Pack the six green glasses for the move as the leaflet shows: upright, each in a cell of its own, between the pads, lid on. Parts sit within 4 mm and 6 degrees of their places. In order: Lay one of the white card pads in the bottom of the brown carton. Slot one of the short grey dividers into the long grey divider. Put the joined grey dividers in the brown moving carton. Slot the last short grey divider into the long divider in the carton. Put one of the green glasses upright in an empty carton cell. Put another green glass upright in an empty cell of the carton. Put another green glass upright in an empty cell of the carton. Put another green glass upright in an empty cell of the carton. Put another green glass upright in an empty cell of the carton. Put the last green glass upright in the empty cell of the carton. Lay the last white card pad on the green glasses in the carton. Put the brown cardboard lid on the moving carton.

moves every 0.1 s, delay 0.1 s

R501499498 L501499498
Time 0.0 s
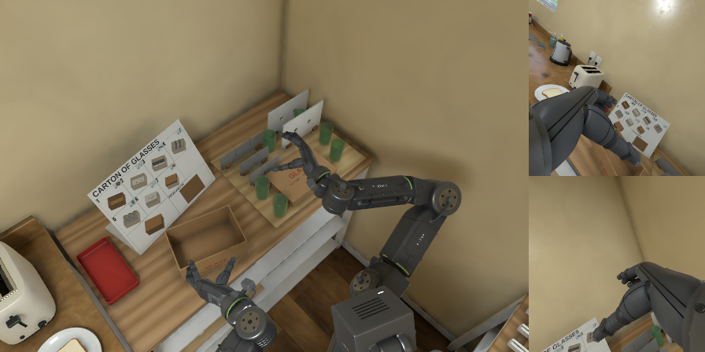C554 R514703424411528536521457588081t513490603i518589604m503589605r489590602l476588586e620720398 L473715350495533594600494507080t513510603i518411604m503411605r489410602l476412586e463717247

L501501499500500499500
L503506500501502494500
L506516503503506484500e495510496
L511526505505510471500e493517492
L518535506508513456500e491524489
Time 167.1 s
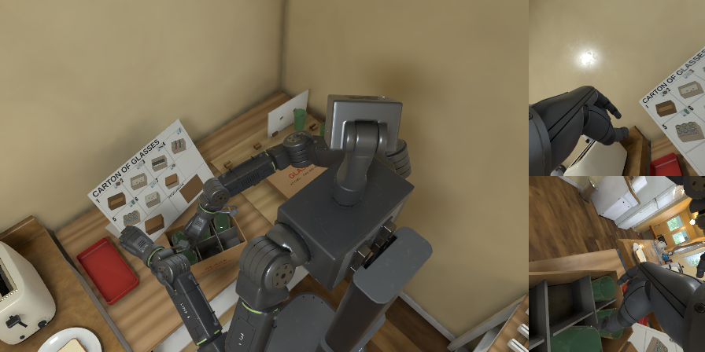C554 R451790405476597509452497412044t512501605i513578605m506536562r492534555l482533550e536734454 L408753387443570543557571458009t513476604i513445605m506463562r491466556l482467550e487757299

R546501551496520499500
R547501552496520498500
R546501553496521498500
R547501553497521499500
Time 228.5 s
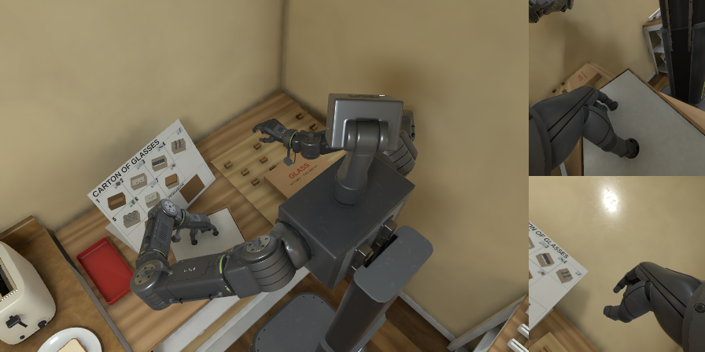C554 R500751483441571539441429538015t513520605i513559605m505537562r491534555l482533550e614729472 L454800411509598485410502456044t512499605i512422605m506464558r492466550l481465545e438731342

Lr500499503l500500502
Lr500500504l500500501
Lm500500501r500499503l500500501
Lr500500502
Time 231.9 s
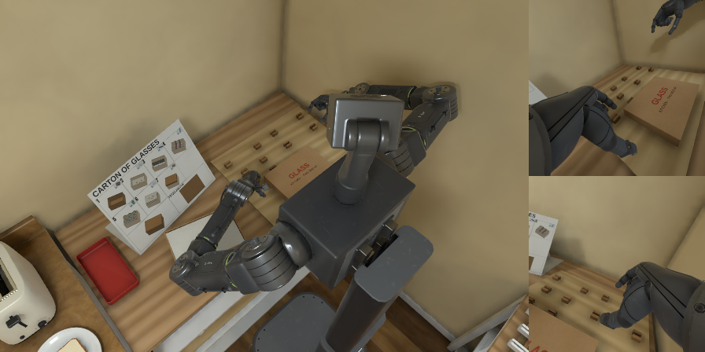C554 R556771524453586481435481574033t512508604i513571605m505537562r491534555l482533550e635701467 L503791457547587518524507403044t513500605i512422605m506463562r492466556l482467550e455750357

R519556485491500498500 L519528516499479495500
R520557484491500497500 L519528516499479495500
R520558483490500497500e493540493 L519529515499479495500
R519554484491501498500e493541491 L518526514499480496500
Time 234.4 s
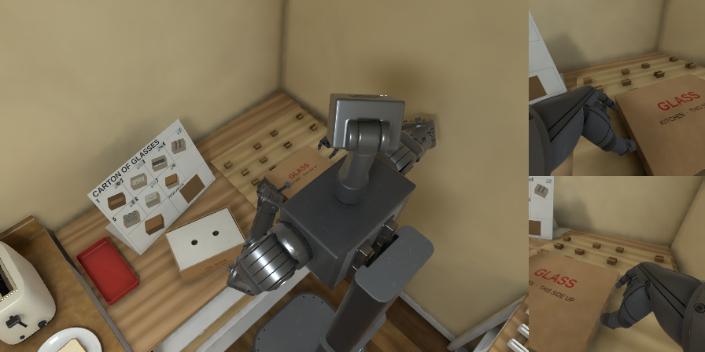C554 R569813515456582463435500576033t512508604i513571605m505537562r491534555l482533550e628730463 L515813469544582537565500424038t513495605i513426605m506463562r492466556l482467550e491767362

R500517498e488520493 L500517499t499500500i499500500
R500511498e491514495 L500511498t500496500i500505500r500500499l500500499
Lt500499500i500501500r499500500
R500501499 L500502498t500498500i500503500
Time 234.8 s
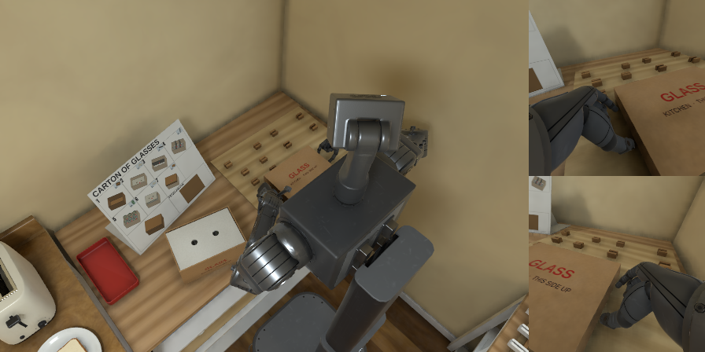C554 R569819514456582462435500576033t512508604i513571605m505537562r491534555l482533550e624737461 L515819469544582537565500424033t512493605i513430606m506463562r492466555l482467550e493767363

Li500499500
Li500499500
Lr501500500
R500499498
L500499499
R499499497 L501499500l500500501
R498499497 L502499501
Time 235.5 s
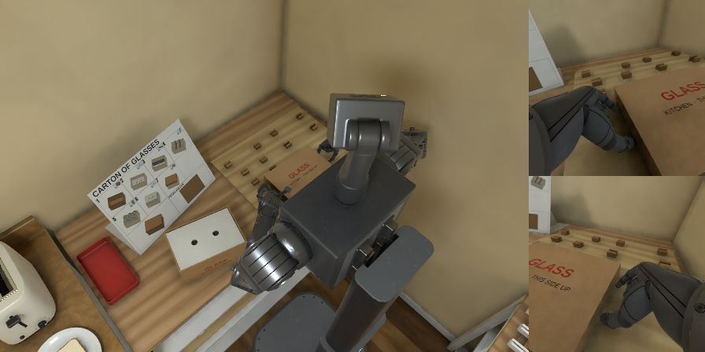C554 R569819514456582463435500576033t512508604i513571605m505537562r491534555l482533550e623738460 L515820469543582537565500424032t512492605i513430605m506463562r492466556l482467550e493767363

R497499496501500500500e501503496 L503499502501500500500
R496499495e501504496 L504499502
R496499494e502503496 L504499502
R496499495e501501498 L504499502
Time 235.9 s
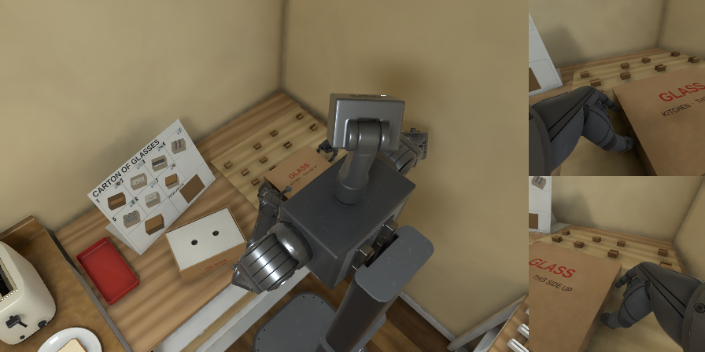C554 R568820514456582463435499576033t512508604i513571605m505537562r491534555l482533550e624738459 L516819470544582538565500424032t512492605i513430605m506463562r492466556l482467550e494767364

R497499496e500500499
R497499496500500499500e500500499 L503499501
Re499501499 Lt502500500
R498500497500500500500t503499500
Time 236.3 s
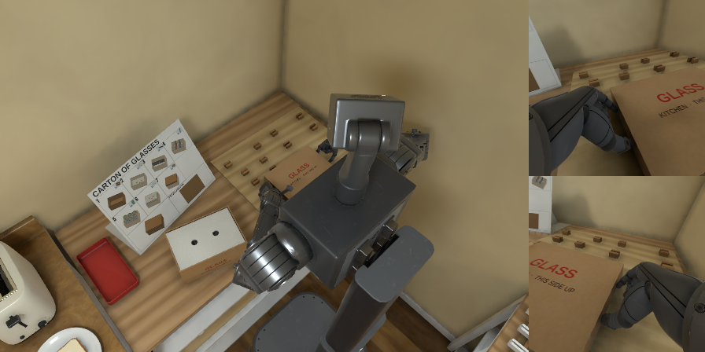C554 R567819513456582464435500576033t511508604i511571605m505537562r491534555l482533550e624738459 L517819470543582538565500424032t511492605i512430605m506463562r492466556l482467550e495767364

R498500497 L502500500t504500500
Rt504499501i502500501 Li502499500
hold
Rt505499501i503500501 L502499500t504500500
R498498497i503500500 L502497500t505501500i502499500
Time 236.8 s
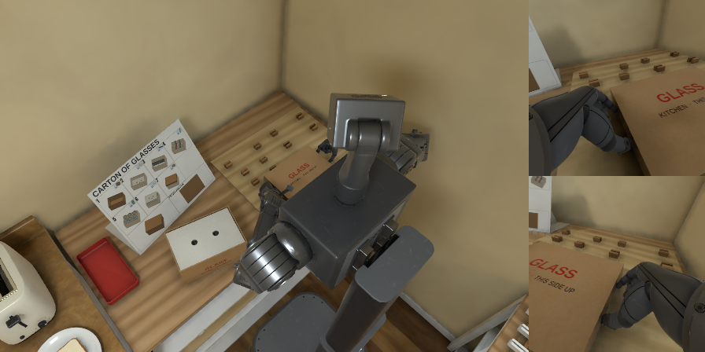C554 R567819513457583464436500577033t511508605i511570606m505537562r491534555l482533550e624739459 L517819470543582538565500424033t511492604i512430605m506463562r492466556l482467550e495766364

R498495496t504500500i502500500 L502495500
R498489496t502508499i501493499m500500499r500500499l500500499 L502489500e494499502
R497483496t503516498i502485498m500500497r500500497l501500498 L502482500t506501500e492499501
R494476496t502516498 L498475500501501500500
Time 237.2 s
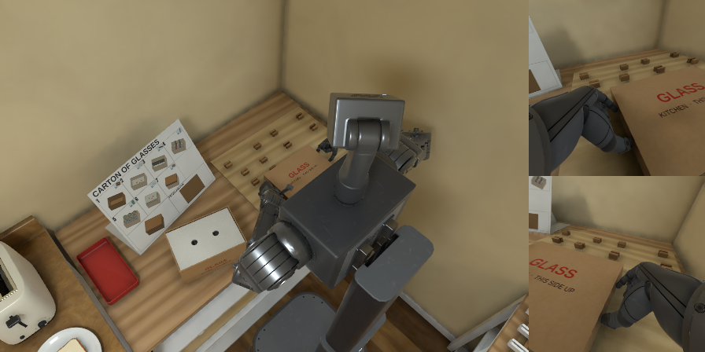C554 R567818513457583464436500577030t511510604i511570605m505537562r491534555l482533549e625737459 L517818470543582537565500424033t511492604i512429605m506463562r492466556l482467550e494767364

R489471496t502507500i502492500m500500497l501500498 L493471501i502499501
R481470495t501498501i501500501m500500497r500500498l501500498 L484469501t508499501
R472470495499501501500t501493501i501503501r500500498 L475470502500502499500t508498501
R463473494t501492501i501504501m500500497r500500498l500500498 L464472502
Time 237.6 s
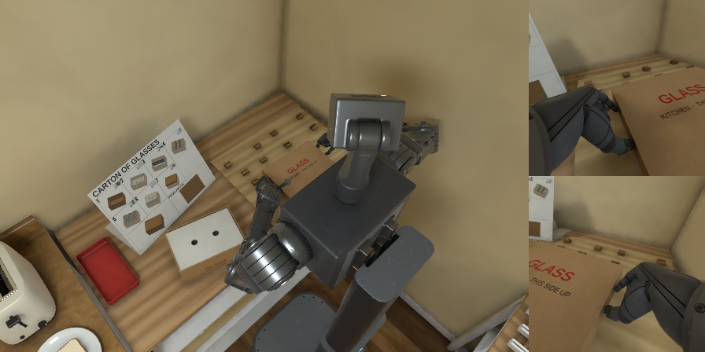C554 R564809513457583464436500577017t512520604i512562605m505537558r491534552l483533547e630731460 L513809470543582537565501424034t511494604i513429606m506463562r492466556l482467550e489766363

R455476494499502501500t501493500i501504500m500500499r500501499l500501499 L456475503500503499500t506498500i501500500
R450478493t501494500m500500501 L450478503501503499500t503492500i501507500m500500499r500500499l500500499
R447479494500502500500t502495500i502502500r500500501l500500501e482490519 L448479503501503500500t502485499i501514499m500500497r500500497l501500498
R447479494500502500500m500500503r500500502l500500502e479490520 L447479503501503500500t502481498i502518498
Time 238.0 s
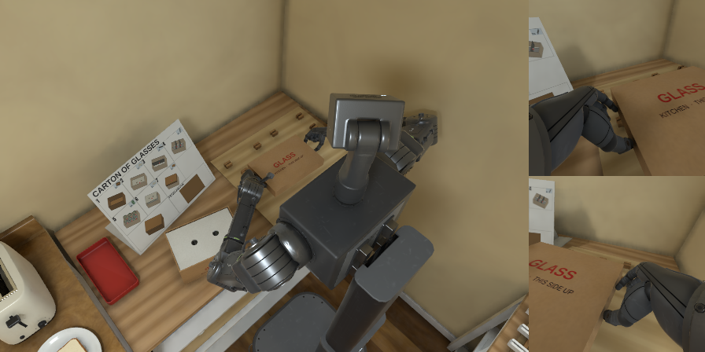C554 R550801513456582465438500579026t510514604i511567605m505537557r492535551l482534546e628726464 L498801472545582536562500422032t511491604i512430606m506463562r492466555l482467550e478762363

R447479494500502501500t503497501i502502501e476490520 L447479502t502488498i502512498m500500497l501500498
R447480493500502501500m500500502r500500502l500500502e474492519 L447479502501503499500t501499500i502503500m500500497r499500498l501500498
R447480492500502501500 L448480501501503499500t500507501i501495501r499500498
R448482488500503501500t504498500i501502500m500500501 L449482497500504499500t500509501i501493501m500500497r500500498l500500498
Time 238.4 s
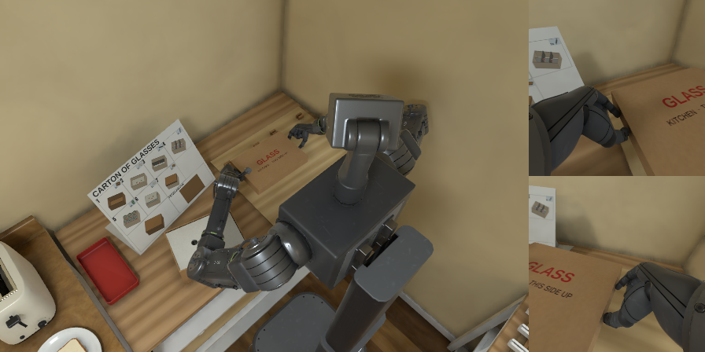C554 R533795512455583466440500580028t509511604i512567605m505537559r492534553l482534548e622723471 L479795473545582535560500420012t513478603i512442604m506463557r492466552l483467547e465755363

R449485483m500500501r500500501 L450485492t500508501i501494501r500499498
R451488475500502500500 L452488484500503500500t501506501i501495501m500499500l500499499e470477489
R454491469500502500500m500500501 L455491477501503500500t501505501m500500502r500499500l500499500e472479483
R456494463500503500500 L457494471501503500500i501497500m500500503r500500501l500499501
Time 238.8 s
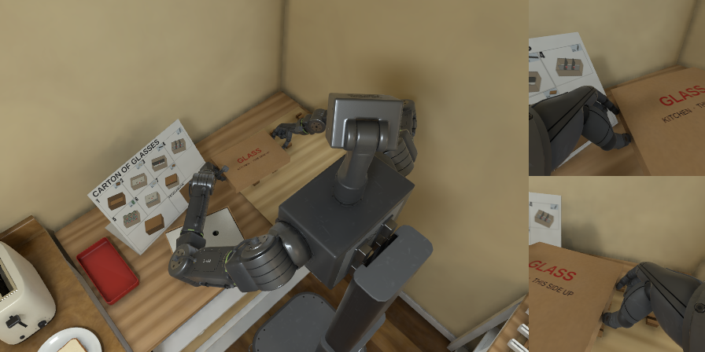C554 R517790508454583467443500582030t510510604i511569605m505537560r492534554l482533548e614722475 L462790470547582533558500418024t511486604i512435605m506463556r492465550l482467546e455748361

R458496459500503501500 L459496467501503500500t502503500i501497500r500500502
R460498456500503501500 L460498464501503499500t502503500m500500502r500501502l500500502
R461498455500503501500l500499501 L462499463500503499500m500500502r500500502
R465499452 L465499461500503499500
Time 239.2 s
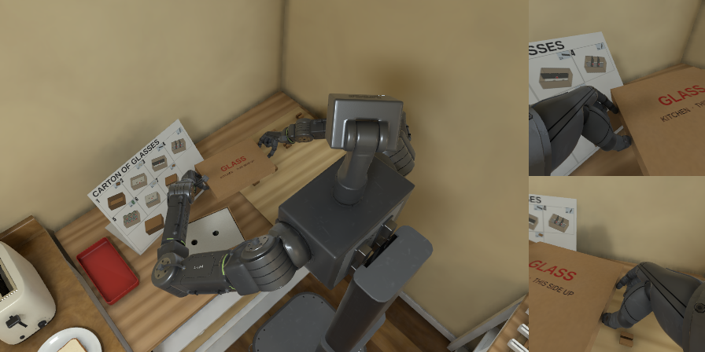C554 R503789495453583469445500584031t510510604i511570605m505537561r492534554l482533548e608731473 L447789459548582532555501417028t510488604i511432605m506463559r492466552l482466547e447742353

R469499450500502501500 L469499459500504500500r500500501l500501501
R476499447500502501500 L476499455m500500501
R481499444500503501500e485526483 L481499452501503500500r500500501
R486499442 L486499449500503500500
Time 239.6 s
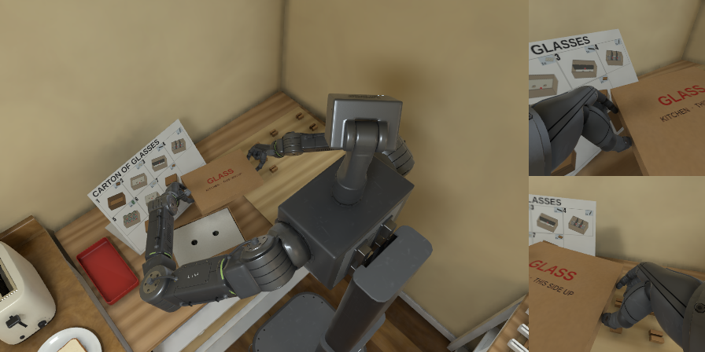C554 R493790480452583471448500585031t510510604i511570605m505537561r492534554l482532549e602741469 L436789445548582530552500415029t510490604i511432605m506463560r492466553l482467549e442738342

R488499440500503501500 L489499448500503499500i501499500
R490499440 L491499448500504499500
R491499439500502500500 L491499448
R491499439499502500500 L491499448500504499500t503501500m500500501
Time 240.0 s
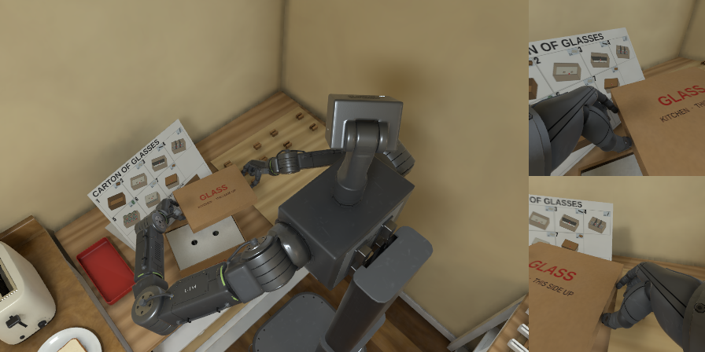C554 R489789460451583473451500587031t510510604i511570605m505537561r492534554l482532549e598750462 L431789428549582529550500413030t510490604i511431605m506463561r492466554l482467549e441734328

R491500440499502500500e481525472 L491499448
R491500440499502501500e480523471 L492500448500503500500
R491500442500502501500e479522469 L492500450500503500500
R492499447500502500500e481519470 L493499455500503500500
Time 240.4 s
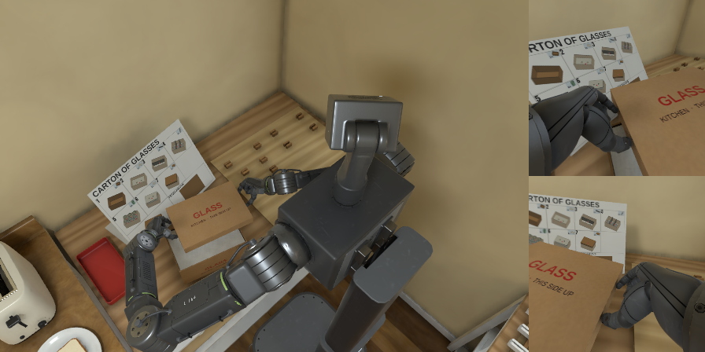C554 R486790441450583474454500589031t510509604i511570605m505537561r492534554l482532549e593758453 L427789411550582527547501412030t510490604i511431605m506463561r492466554l482467549e442729315

R494499455500502500500e483516473 L495499462500503499500
R496499466 L497499471
R497499476 L499500480500502499500
R498500486
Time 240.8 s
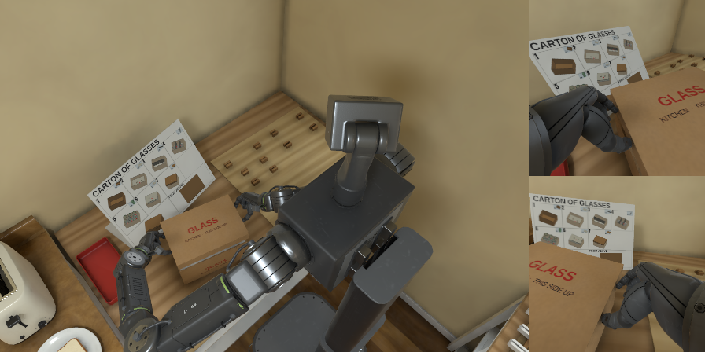C554 R483789427450583475456500590031t510509604i511570605m505537561r492534554l482532549e587764444 L424789398551582526545500411031t510490604i511431605m506463561r492466554l482467549e444725306

R499500493
hold
hold
R500499498 L504499500
R500497497501500500500 L503500499501500499500
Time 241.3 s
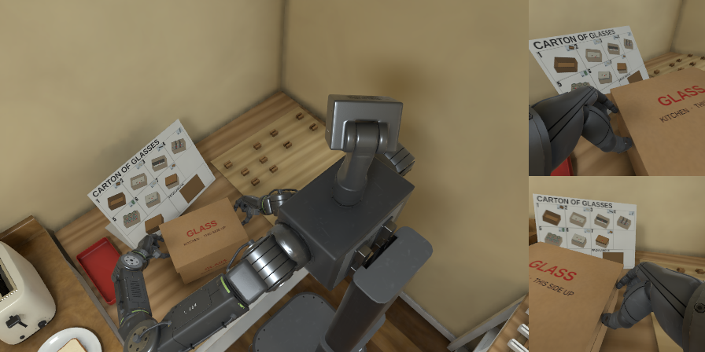C554 R483789425450583475456500590031t510509604i511570605m505537561r492534554l482532549e586765441 L423789396551582526545500410031t510490604i511431605m506463561r492466554l482467549e444724305

R499495496502500499500 L502500498503500499500
R498494495503500499500 L502501497504500498500
R498493495504499499500 L502501497504500498500
R499497496503499499500 L503502498
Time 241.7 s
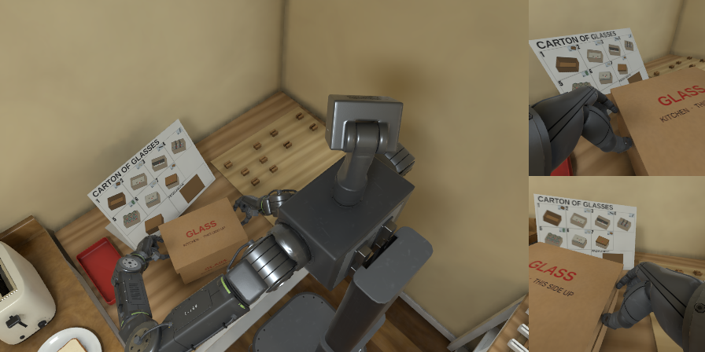C554 R483788424450584478456498590031t510509604i511570605m505537561r492534554l482532549e585765441 L423789395552580528545502411031t510490604i511431605m506463561r492466554l482467549e445725304

R500501498 L503505500
R500505498 L504506501501501499500
R500507499 L504506501
R500507499 L504506501
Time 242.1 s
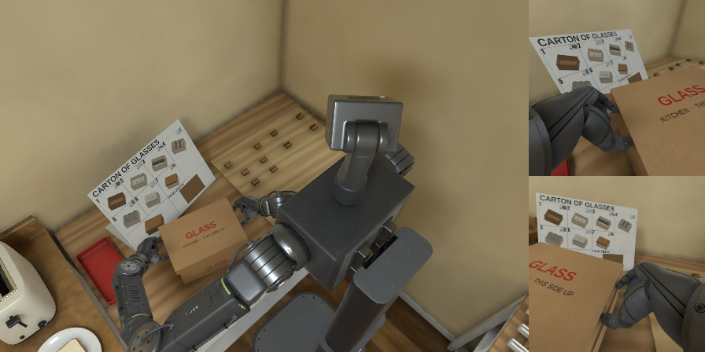C554 R482788424451585479456497590031t510509604i511570605m505537561r492534554l482532549e584765440 L423791395553579530545503411031t510490604i511431605m506463561r492466554l482467549e445726304

R500507499 L504507501
R500506499 L504506502
R501503501 L504503503
R501501503 L505501505
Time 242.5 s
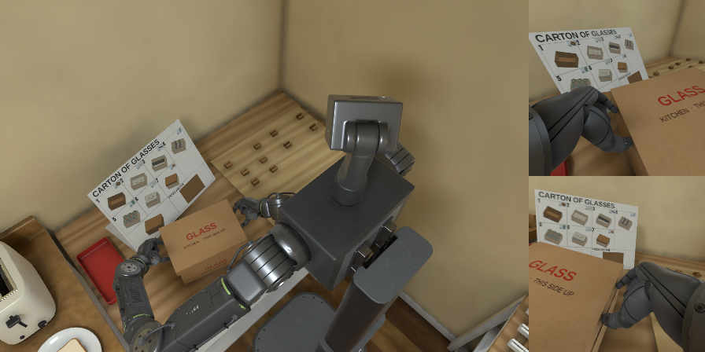C554 R482791424452585479456497590031t510509604i511570605m505537561r492534554l482532549e584766440 L423793395553579530545504411031t510490604i511431605m506463561r492466554l482467549e446728305

R502500505 L506500507e497499504
R502501505 L506499507e497499505
R502502504499500501500 L505500507499500500500
R501503503498500501500 L505500505498500500500
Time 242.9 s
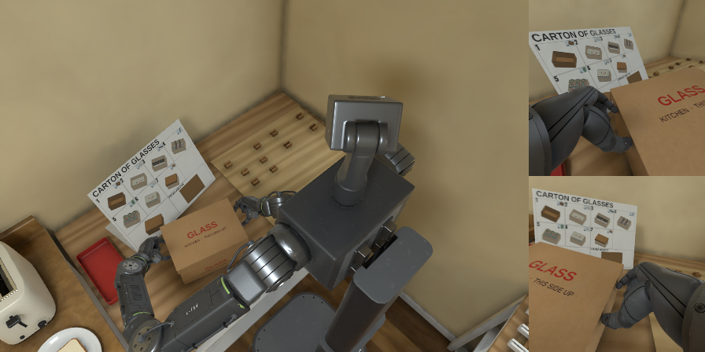C554 R483791426451585479456497590031t510509604i511570605m505537561r492534554l482532549e585765441 L424794397553579530545503411031t510490604i511431605m506463561r492466554l482467549e445728306

R501505502497500501500 L505501504497500500500
R501506502496499501500 L504501503497501500500
R501507501496499501500 L504501503496501500500
R500507501496500501500 L504502503496501501500
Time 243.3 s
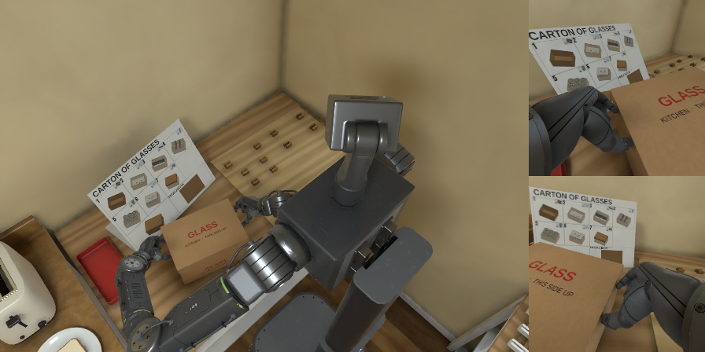C554 R483793426451584476456499590032t510509604i511569605m505537561r492534554l482532549e587765441 L424794397553580527545501411031t510491604i511431605m506463561r492466554l482467549e445728307

R500507500496500500500 L504502502
R500507499 L504503501498500500500
R500508499 L504504500498500500500
R500508498499500501500e499500501 L504506500
